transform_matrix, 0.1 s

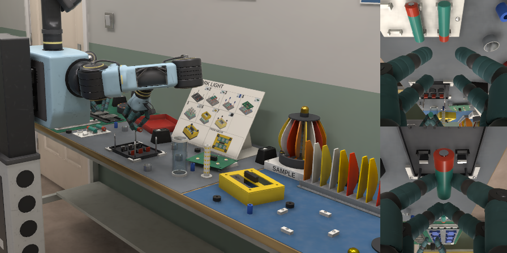R 373 16 115, 0 42 -91, -100 -1 0, 10, tips 18 -12 130, 19 14 131, -19 4 128, -19 -5 128. L 417 347 107, 0 -42 -91, 100 -1 0, 23, tips 19 20 131, 19 -20 131, -19 -20 131, -19 20 131. Base. Camera -656 -1522 604, 63 73 -26, 76 -64 2
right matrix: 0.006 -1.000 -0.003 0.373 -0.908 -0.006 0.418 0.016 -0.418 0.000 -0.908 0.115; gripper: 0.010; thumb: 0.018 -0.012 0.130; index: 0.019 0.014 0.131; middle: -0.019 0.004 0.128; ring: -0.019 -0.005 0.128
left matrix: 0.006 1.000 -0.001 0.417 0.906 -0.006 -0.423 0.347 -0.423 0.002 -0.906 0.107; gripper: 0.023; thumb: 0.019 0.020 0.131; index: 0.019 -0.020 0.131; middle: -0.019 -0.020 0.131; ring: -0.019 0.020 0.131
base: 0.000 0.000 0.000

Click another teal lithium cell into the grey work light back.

right matrix: 0.006 -1.000 -0.003 0.373 -0.908 -0.006 0.419 0.017 -0.419 0.000 -0.908 0.108; gripper: 0.000; thumb: 0.018 0.017 0.113; index: 0.019 -0.029 0.096; middle: -0.019 -0.028 0.101; ring: -0.019 0.027 0.101
left matrix: 0.006 1.000 -0.001 0.417 0.906 -0.006 -0.424 0.346 -0.424 0.002 -0.906 0.107; gripper: 0.024
